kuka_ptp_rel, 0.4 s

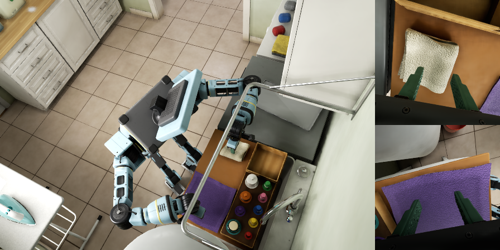R joints 133 44 -96 103 -81 91 -48, 515 -219 93, 0 0 -100, -96 -27 0, 60. L joints 120 47 -76 120 97 -98 91, 439 181 107, 2 -7 -100, 30 -95 7, 50. Torso joints 360. Base. Camera 879 -318 1596, -43 25 -87, 72 68 -16

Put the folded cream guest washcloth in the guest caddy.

R: PTP_REL {A1 -0.19, A2 -0.03, A3 -0.12, A4 0.06, A5 -0.12, A6 -0.16, A7 0.07}
L: PTP_REL {A1 1.87, A2 -9.47, A3 -8.22, A4 -5.27, A5 -2.14, A6 -3.45, A7 3.85}
L: GRIP(46.2)
SET_torso({t1 1.7})
